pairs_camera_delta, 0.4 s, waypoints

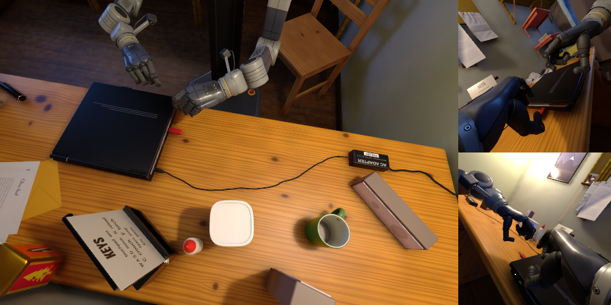R -218 -206 663, 37 76 53, 36 41 -84, 27, tips 16 18 107, 16 76 108, 6 44 74, -10 40 66, -22 40 59. L -139 -132 657, -61 46 64, 68 -11 73, 21, tips 17 -22 106, 17 -71 107, 7 -44 74, -10 -41 66, -22 -39 60. Base. Camera 631, 3 -39 -92

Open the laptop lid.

R: position x=+18 y=+4 z=+22 rotation rx=-6.6 ry=-3.3 rz=-4.9 grip=+1 thumb thumb_x=+0 thumb_y=+0 thumb_z=+0 index index_x=+0 index_y=+0 index_z=+0 middle middle_x=+0 middle_y=+0 middle_z=+0 ring ring_x=+0 ring_y=+0 ring_z=+0 little little_x=+0 little_y=+0 little_z=+0 | L: position x=+2 y=-15 z=+1 rotation rx=-7.1 ry=-1.4 rz=+13.0 grip=+1 thumb thumb_x=+0 thumb_y=+0 thumb_z=+0 index index_x=+0 index_y=-1 index_z=+0 middle middle_x=+0 middle_y=+0 middle_z=-1 ring ring_x=+0 ring_y=+0 ring_z=+0 little little_x=+0 little_y=+0 little_z=-1 | base forward=+0 left=+0 turn_left=+0.0
